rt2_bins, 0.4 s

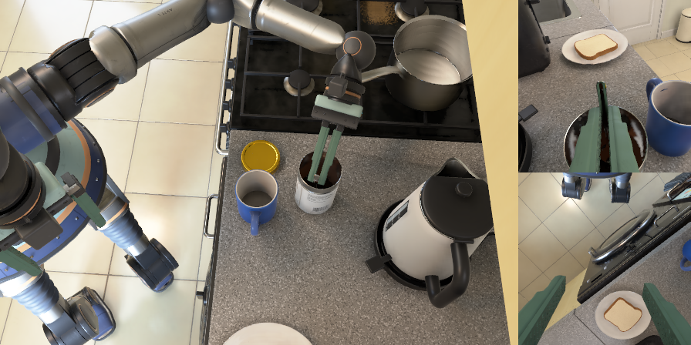R 342 64 364, 0 0 -100, 0 100 0, 80. L 416 443 132, 43 -76 -49, -87 -49 -1, 7. Camera 635 120 944, -33 28 -90, 66 75 -1

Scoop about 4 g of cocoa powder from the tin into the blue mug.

0 128 128 128 128 128 128 0 128 129 115 146 140 128 238
